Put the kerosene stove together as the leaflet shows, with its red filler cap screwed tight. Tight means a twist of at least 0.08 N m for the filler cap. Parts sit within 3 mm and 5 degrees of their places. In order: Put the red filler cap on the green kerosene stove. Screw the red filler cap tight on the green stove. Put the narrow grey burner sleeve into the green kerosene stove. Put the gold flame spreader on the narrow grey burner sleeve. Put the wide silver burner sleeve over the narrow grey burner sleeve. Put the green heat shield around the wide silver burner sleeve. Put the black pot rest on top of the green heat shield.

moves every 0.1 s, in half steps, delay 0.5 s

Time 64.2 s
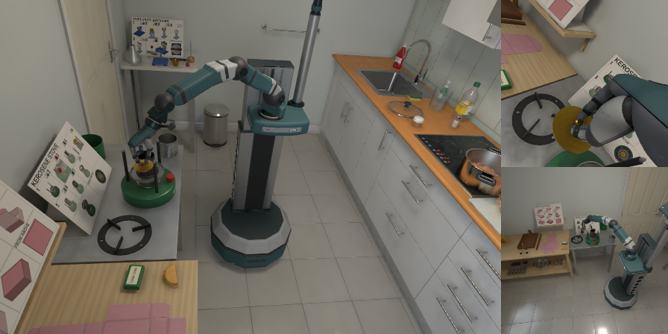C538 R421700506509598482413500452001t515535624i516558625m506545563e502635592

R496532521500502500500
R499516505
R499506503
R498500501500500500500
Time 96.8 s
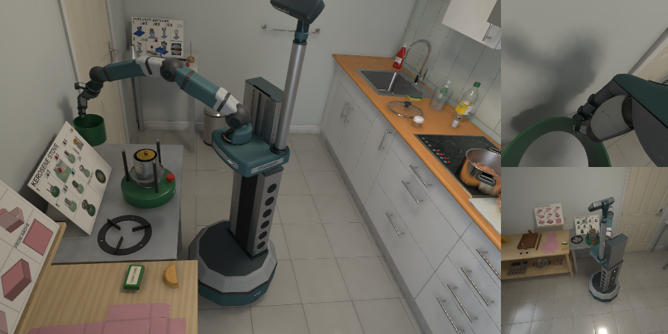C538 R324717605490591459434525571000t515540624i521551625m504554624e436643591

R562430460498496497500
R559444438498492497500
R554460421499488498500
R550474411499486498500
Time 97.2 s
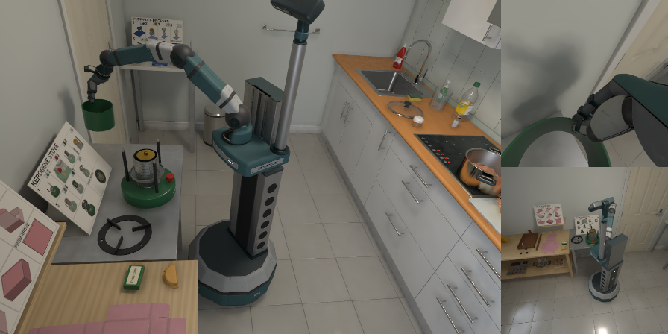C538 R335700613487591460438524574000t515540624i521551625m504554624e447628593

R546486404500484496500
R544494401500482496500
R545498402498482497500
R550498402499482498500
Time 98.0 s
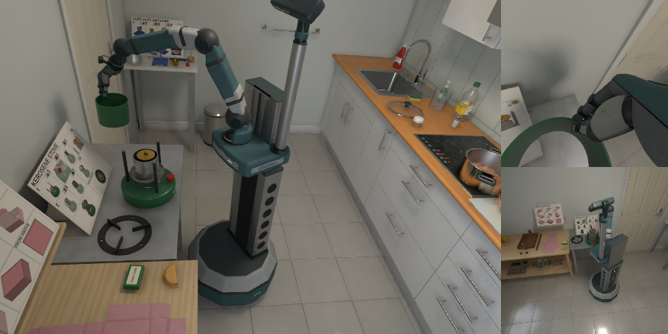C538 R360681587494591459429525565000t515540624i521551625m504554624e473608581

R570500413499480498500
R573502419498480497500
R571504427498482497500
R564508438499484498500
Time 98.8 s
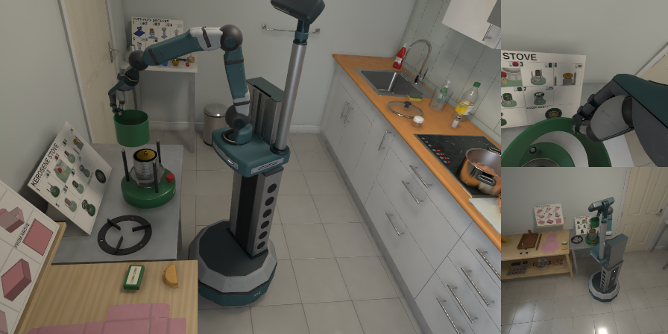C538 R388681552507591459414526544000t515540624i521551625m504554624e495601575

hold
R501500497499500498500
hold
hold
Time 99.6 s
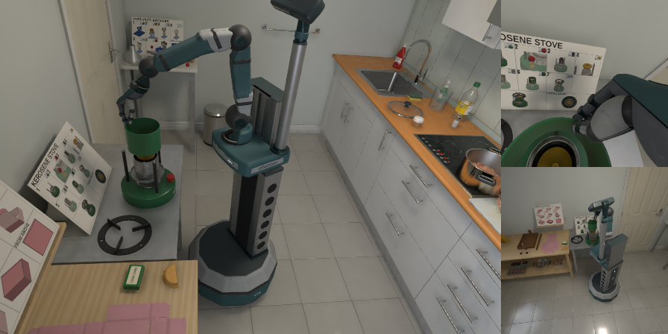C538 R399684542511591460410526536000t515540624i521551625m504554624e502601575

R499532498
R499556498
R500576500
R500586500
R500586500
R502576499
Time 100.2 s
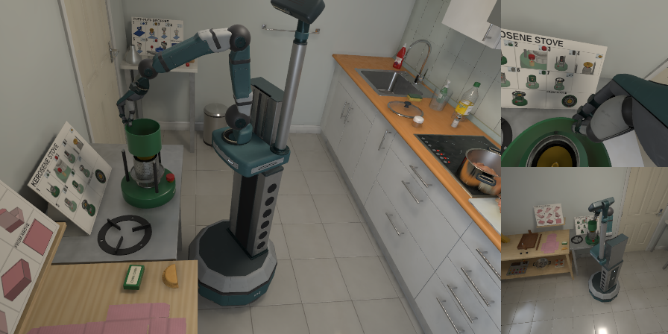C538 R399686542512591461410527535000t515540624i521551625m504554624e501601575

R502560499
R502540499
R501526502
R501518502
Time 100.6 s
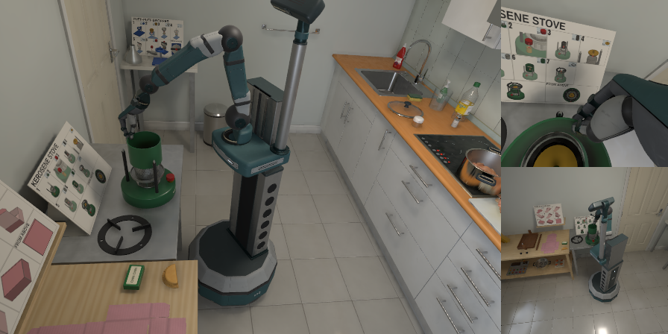C538 R399703542512591461410527535000t515540624i521551625m504554624e494602573

R500516500
R499510498
hold
hold
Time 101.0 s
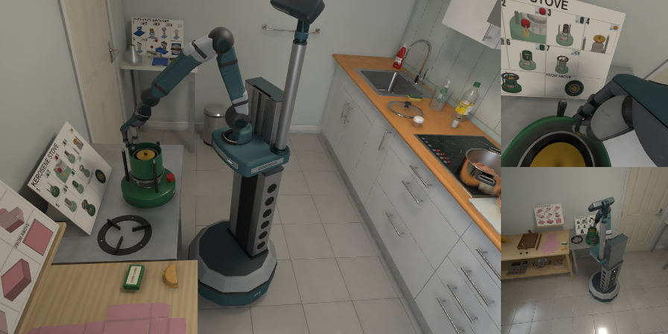C538 R399715542512591461410527535000t515540624i521551625m504554624e486604571

R502502499t503517493i499489495m500495498
Rt500501500i500499500m500499500
Rt500498500i500502500m500502500
Rt500496500i500504500m500505500
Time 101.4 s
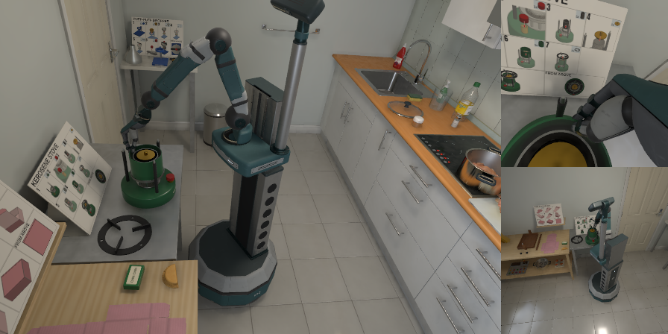C538 R399718542512591461410527535000t515540624i521551625m504554624e484604571

Rt500494500i500512501m500507500
Rt500493500i500511500m500508501
Rt500492501i499507500m500503501
Rt500491501i499501499
R502494499
R502482499t500491501i500499500
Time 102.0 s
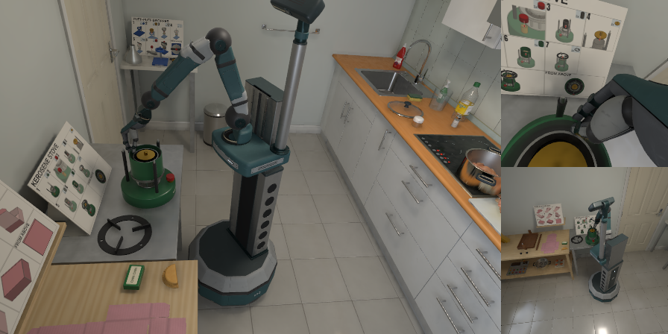C538 R399718542512591461410527535001t515538624i522553626m504556624e484604571

R502462499t499492501i500499500
R501440502t499494501
R500438500t500502501
R500454500t500505500
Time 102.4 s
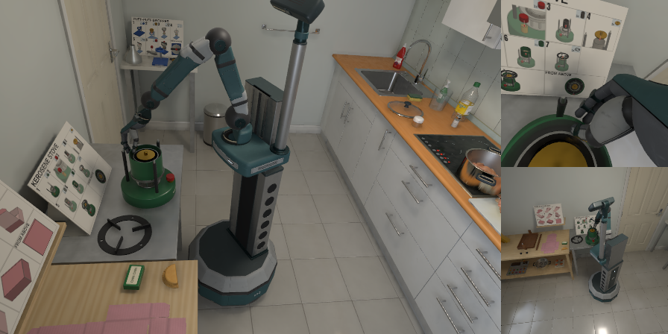C538 R399718542512591461410527535011t515536623i521562626m504561625e484604571

R499472498
hold
R500498500
Rt500501500
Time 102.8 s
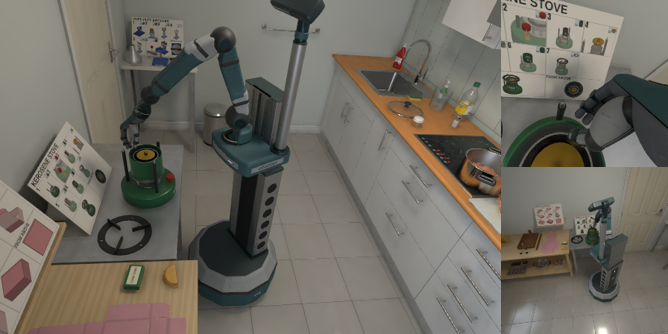C538 R399710542512591461410527535018t515527624i521561625m504561625e489603572

hold
hold
hold
R499500503
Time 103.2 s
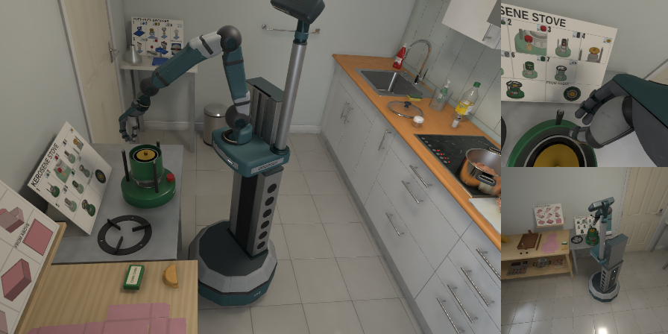C538 R399703542512591461410527535014t515532624i521561625m504561625e493602573

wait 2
R500500500
hold
R497500499t500494500i500506500m500506500
R489500497
R474500492
R452502484500498500500
R431504473503494501500t500499500i500501500m500501500
R423518450507480500500
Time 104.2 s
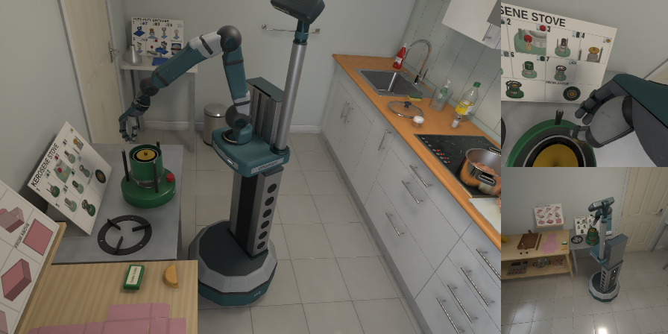C538 R399703542512591461410527535013t515533624i521561625m504561625e493602573

R430534430511464503500
R458546418516452507500
R490552414518444511500
R510556413519440512500
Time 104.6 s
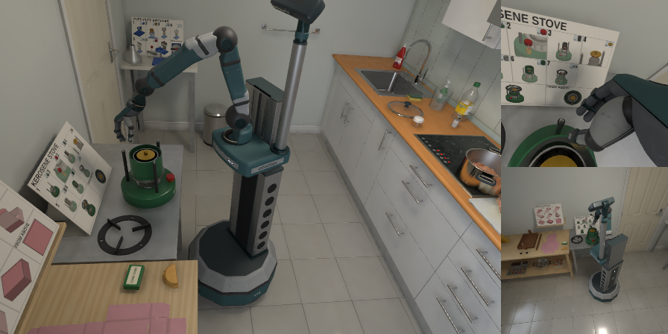C538 R393703540513591461410527535025t515527624i521567625m504567625e487603572

R520558415519440512500
R525560412518440515500
R530562411515440519500
R538566409514440520500
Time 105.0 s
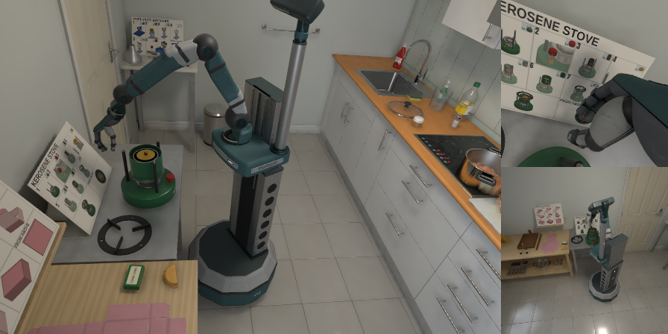C538 R379710527520594473404524514025t515527624i521567625m504567625e471610564

R542568409512442521500
R547568409511444524500
R550566411509448523500
R546558423506456522500
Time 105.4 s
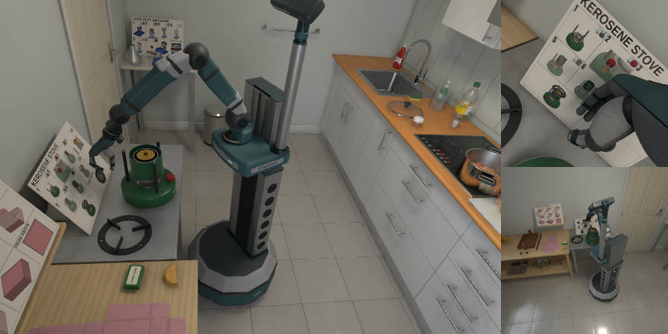C538 R382723510518598495405516472025t515527624i521567625m504567625e464616555

R539548439504466519500
R531534457501478513500
R522520474500488507500
R511508487499494503500
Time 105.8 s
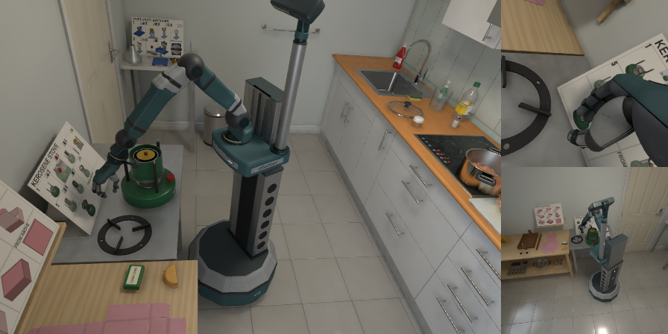C538 R390737491501599510424507435025t515527624i521567625m504567625e461622544

hold
hold
R502500499
hold
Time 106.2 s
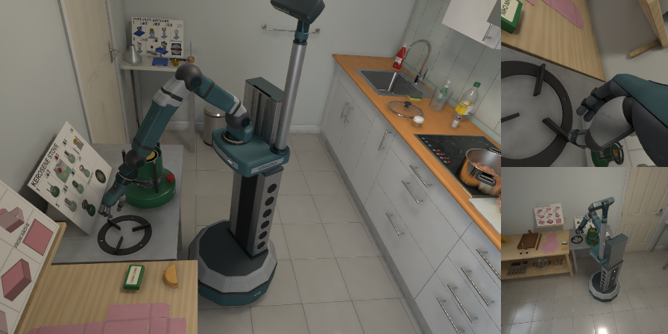C538 R397748478485598511443501418025t515527624i521567625m504567625e461628535

hold
R500510500
R500522500
R500538500
R501548502
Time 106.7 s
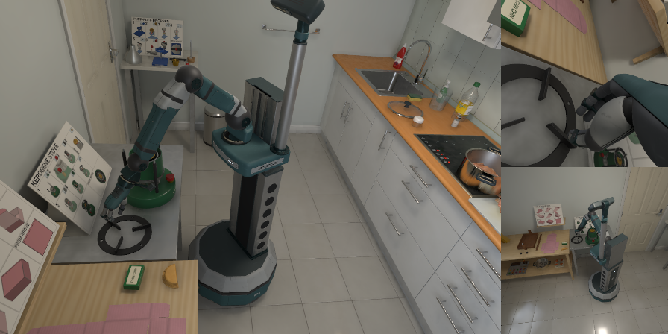C538 R398749477483598511445500416025t515527624i521567625m504567625e461628534

R501550502
R500544500
R500534500
R500526500
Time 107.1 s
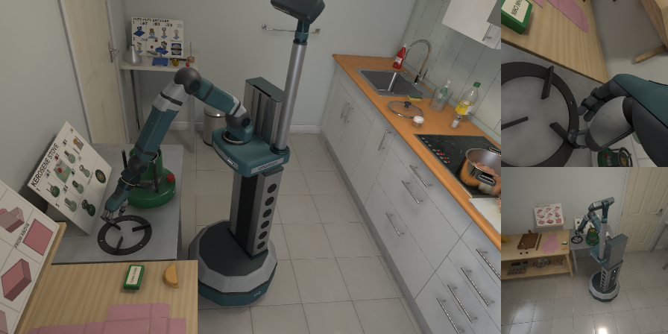C538 R398752476483598511445500416025t515527624i521567625m504567625e460630533

R500514500
hold
hold
Rt500505500i500495500m500495500
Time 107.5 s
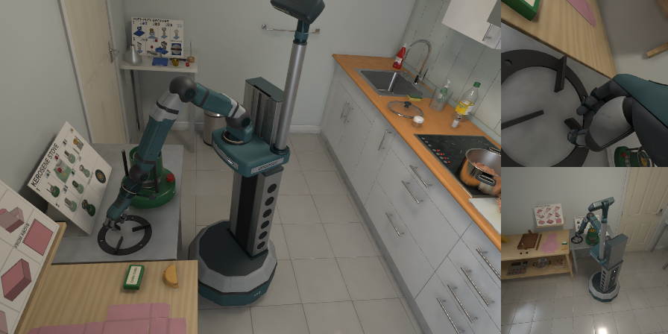C538 R398763477483598511445500416025t515527624i521567625m504567625e457636530

hold
Rt500505500i500495500m500495500
Rt500505500i500495500m500495500
Rt500504500i500495500m500495500
Rt500504500i500495500m500495500
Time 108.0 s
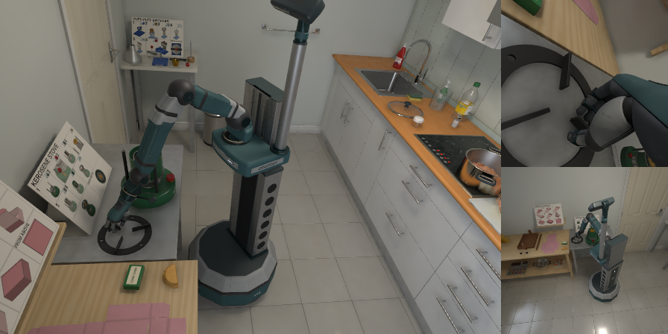C538 R398765477483598511445500416025t515527624i521567625m504567625e455639529

Rt500505500i500495500m500495500
Rt500505500i500495500m500495500
Rt500505500i500494500m500495500
Rt500505498i500496498m500498498
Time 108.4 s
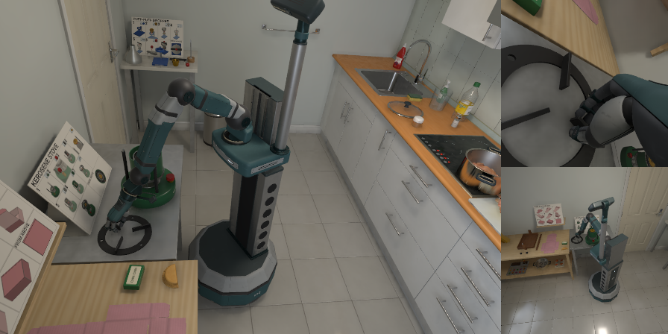C538 R398765477483598511445500416013t515533624i521561626m504561625e455639529

Rt502518492i499488494m500494496
Rt504530485i498481490m501491494
Rt504533483i498479490m501489495
Ri498479490m501489495
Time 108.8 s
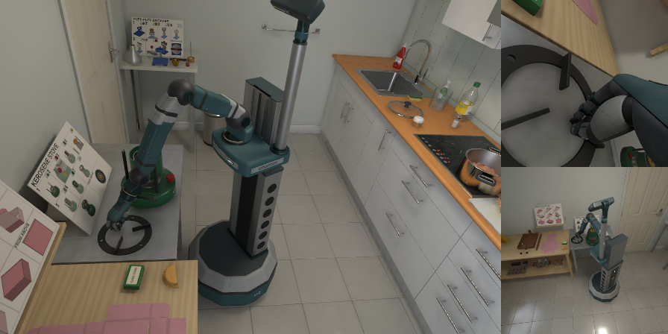C538 R398765476483598511445500416003t515537625i521556626m504556626e455639529

hold
hold
hold
hold
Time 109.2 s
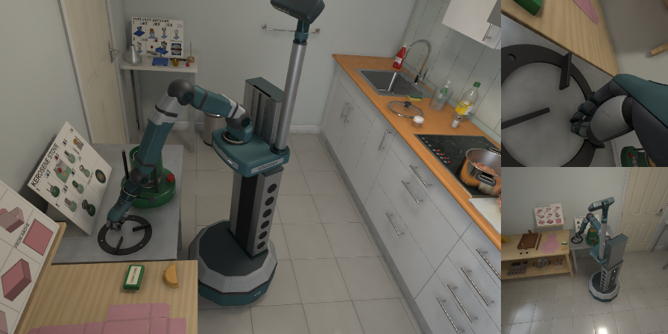C538 R398765477483598511445500416000t516539624i523554625m504555625e455639529

hold
hold
hold
Rt507531484
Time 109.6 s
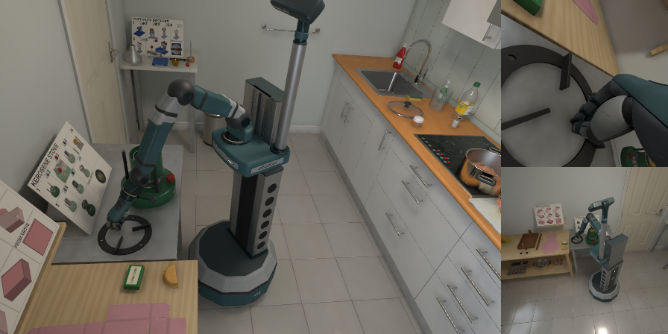C538 R398765477483598511445500416000t515539624i520554625m504554625e455639529

hold
hold
Ri500479489
hold
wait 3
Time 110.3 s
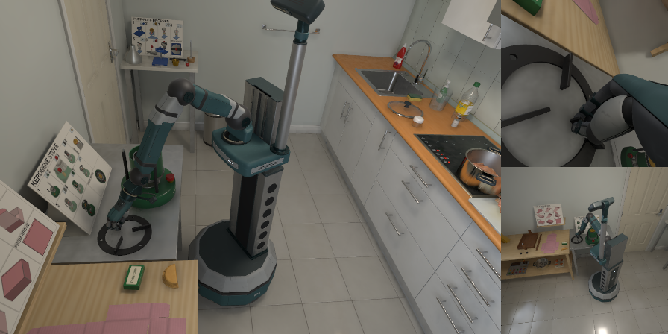C538 R399765476483598511445500416000t515539624i519554625m504554625e455639529

hold
R500498500503492505500
R501498497506484510500
R500498496507482512500
R500498496506484510500
R501490497
R502478499501496502500
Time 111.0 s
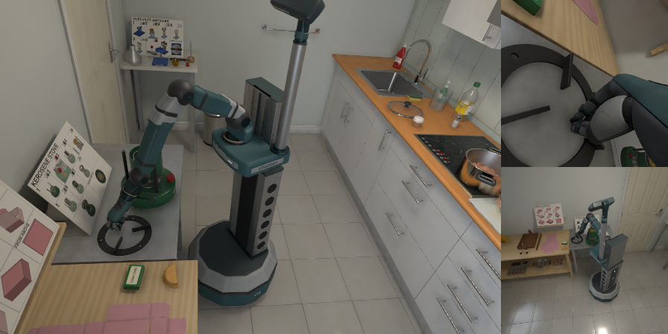C538 R398765476482598511446500416000t516539624i521554625m504554625e455639529

R500456500
R498440501500500500500
R499430503
R500432500
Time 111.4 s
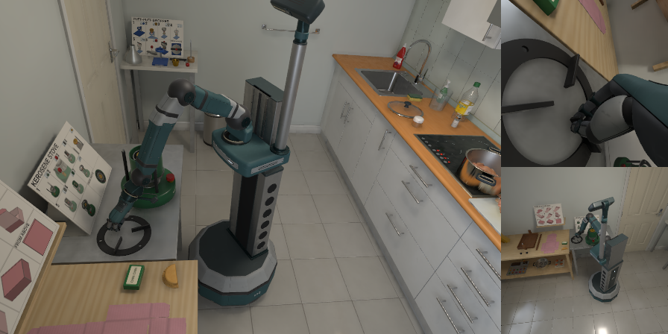C538 R398765476473595513456500410000t517539624i521554625m504553625e456639528

R502450499
R502470499
R500486500
hold
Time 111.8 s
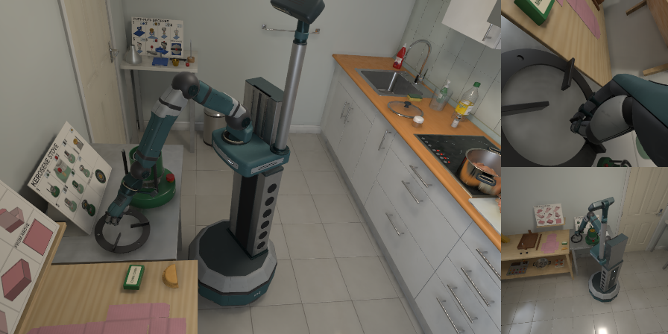C538 R398755476472595513457500410000t517539624i521554625m504553624e459633531

hold
hold
hold
hold
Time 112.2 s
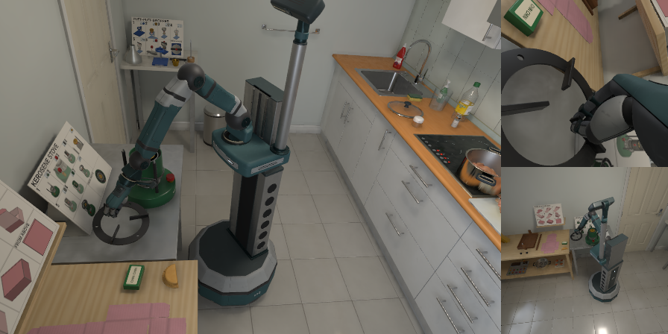C538 R398745476472595513457500410000t517539624i521554625m504553624e463627535

R502498496
hold
R502500499
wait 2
R502484499
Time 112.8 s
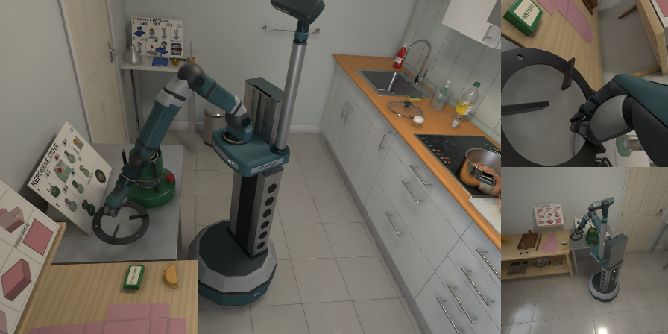C538 R398745476472595513457500410000t517539624i521554625m504553624e463626535

R502466499
R502438499
R502416499
R502400499
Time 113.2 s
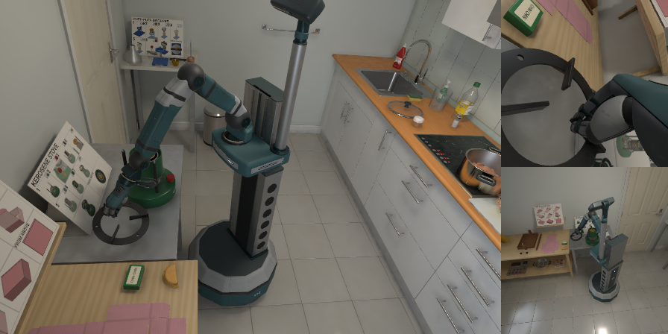C538 R398745476472595513457500410000t517539624i521554625m504553624e463626535

R501392502
R502390511
R500394523500504500500
R497404543500506500500
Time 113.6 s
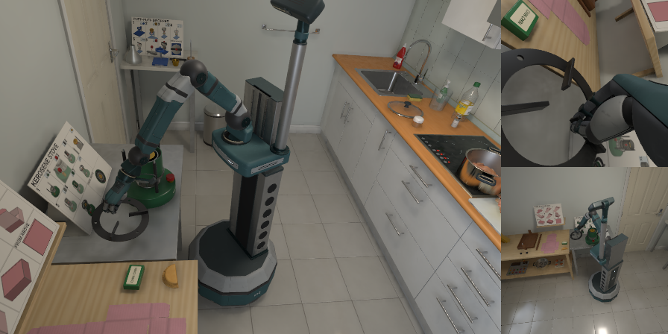C538 R398738476472595513457500410000t517539624i521554625m504553624e466623538

R496414562502508499500
R500432581502512499500
R502450596502514499500
R507472604502514499500
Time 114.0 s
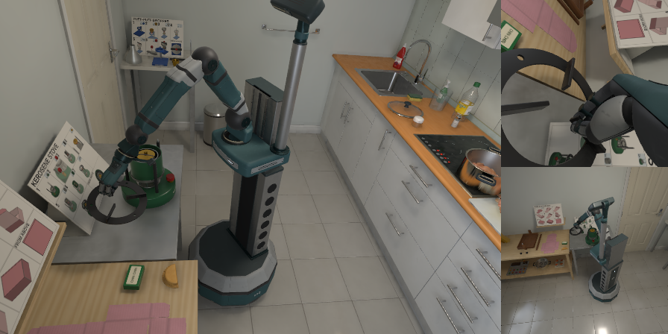C538 R398715477472595513457500410000t517539624i521554625m504553624e475613546

R509486608501516502500
R514494609501516502500
R522498610502516499500
R528502609502516499500
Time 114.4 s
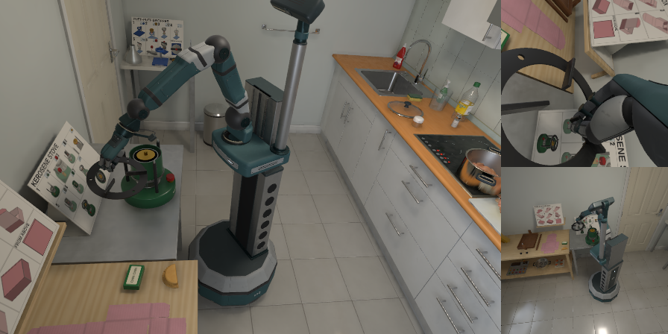C538 R398697489473595515451500413000t517539624i521554625m504553624e485606558

R531504607503516501500
R533508601503516501500
R532512588502516499500
R523514560502512499500
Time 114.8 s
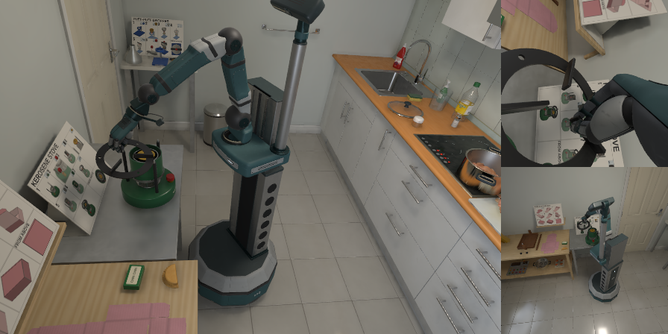C538 R400692512474595518441499419000t517539624i521555625m504553624e496602569

R514516536
R506510518502502499500
hold
R499500503
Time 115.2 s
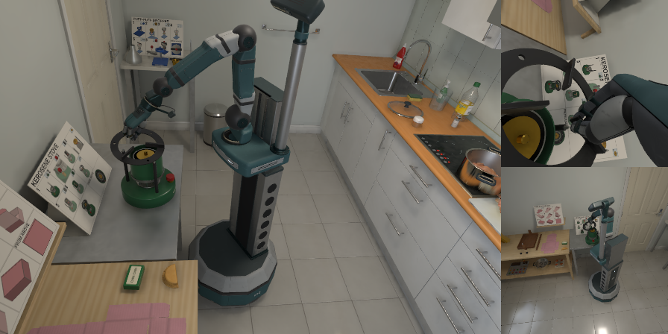C538 R407693534475594523432500427000t517539624i521555625m504553624e508600577

hold
hold
hold
R502504499
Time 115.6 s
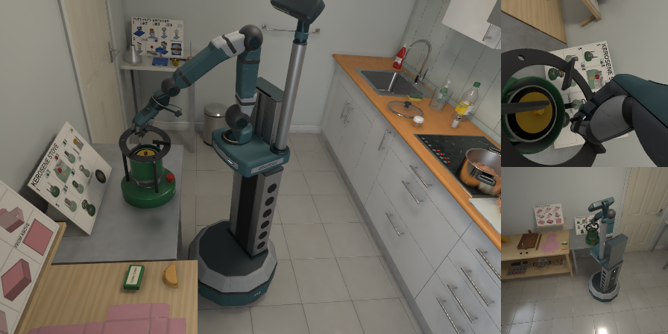C538 R411696543477594525428500431000t517539624i521555625m504553624e513601578

R502510499
R502512499
R502512499
R502512499
